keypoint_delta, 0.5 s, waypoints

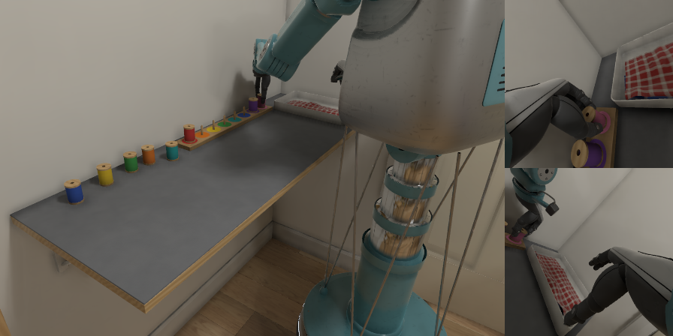R 291 325 1183, -3 86 51, -5 -51 86, 96, tips 16 -12 123, 21 106 124, 4 106 125. L 48 411 1331, 0 100 3, 14 3 -99, 27, tips 15 -23 125, 22 -65 126, 4 -65 125. Base. Camera 461, 1 47 88, 100 -3 0

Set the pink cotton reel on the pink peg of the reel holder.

R500500500t500501501i500500501m500500500 L501500499500501489496499515t500507500i500491499m500492500 B500500500
